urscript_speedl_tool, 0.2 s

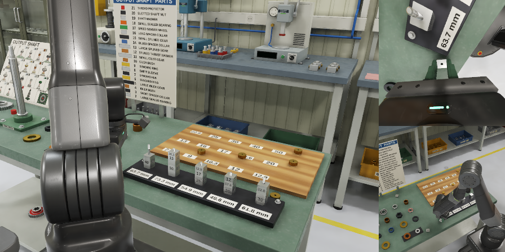R -200 458 829, 0 100 -1, -3 -1 -100, 23. Base. Camera 468, 1 37 93, 100 -2 0

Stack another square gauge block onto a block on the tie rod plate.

speedl(in_tool([0.043, 0.017, -0.176, 0.00, 0.00, 0.00]), a=5)
rq_move(254)
set_base([0.000, 0.000, 0.00])
